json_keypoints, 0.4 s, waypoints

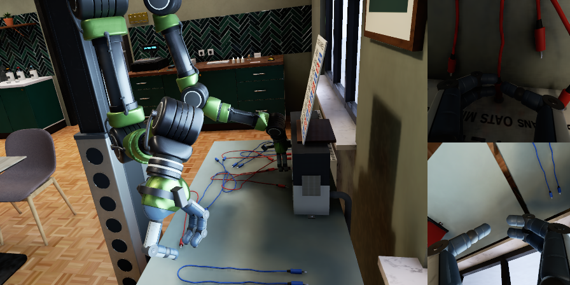R 320 -537 298, 15 -6 -99, 47 88 2, 24, tips 0 -21 129, 12 20 130, -12 20 131. L 488 300 32, 11 -11 -99, 8 99 -10, 4, tips 0 11 126, 12 -10 129, -12 -10 130. Base. Camera 512 -962 679, -24 90 -36, 97 21 -11
{"right": {"points": [302.0, -530.3, 416.2, 309.6, -556.6, 297.3, 330.3, -517.5, 298.2], "thumb": [0.0, -21.1, 129.3], "index": [11.5, 20.2, 130.4], "middle": [-11.5, 20.2, 130.5]}, "left": {"points": [475.1, 313.6, 150.6, 488.7, 312.0, 30.8, 486.9, 288.6, 33.3], "thumb": [0.0, 10.7, 126.1], "index": [11.5, -9.7, 129.4], "middle": [-11.5, -10.4, 130.3]}, "base": [0.0, 0.0, 0.000]}

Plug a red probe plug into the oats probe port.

{"right": {"points": [301.9, -530.4, 416.3, 309.2, -556.8, 297.3, 330.1, -517.4, 298.2], "thumb": [0.0, -21.4, 130.0], "index": [11.5, 20.5, 130.5], "middle": [-11.5, 20.5, 130.6]}, "left": {"points": [494.5, 314.2, 155.3, 508.1, 310.8, 35.7, 506.5, 291.0, 37.7], "thumb": [0.0, -2.0, 117.7], "index": [11.5, 1.7, 122.9], "middle": [-11.5, 4.6, 122.3]}, "base": [0.0, -0.1, 0.000]}
